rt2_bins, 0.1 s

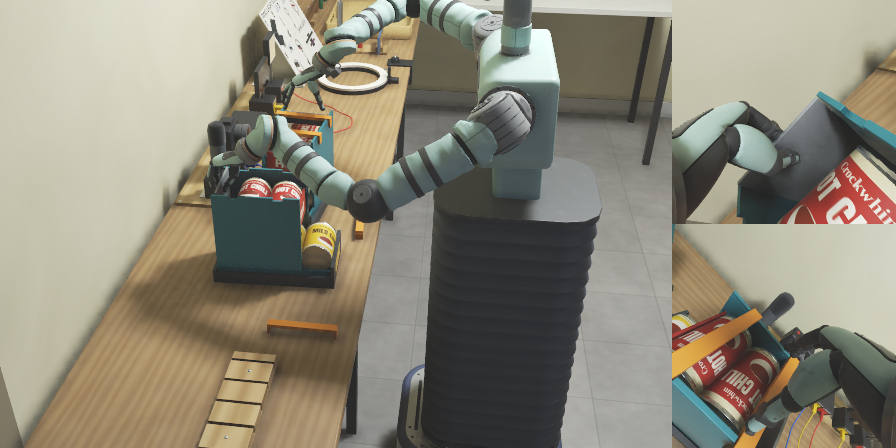R 528 -206 271, 0 0 -100, 100 0 0, 81, tips 13 -10 103, 18 89 104, 3 90 105. L 657 151 215, 18 1 -98, -98 1 -18, 0, tips 13 -34 104, 18 -44 106, 3 -44 105. Base. Camera 129 1790 1177, 13 -84 -53, -99 -15 -1

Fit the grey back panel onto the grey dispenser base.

0 128 128 128 128 128 128 0 128 128 128 128 128 128 128 128 128 128 128 125 128 128 128 255 126 131 132 128 126 130 128 127 129 128 128 128
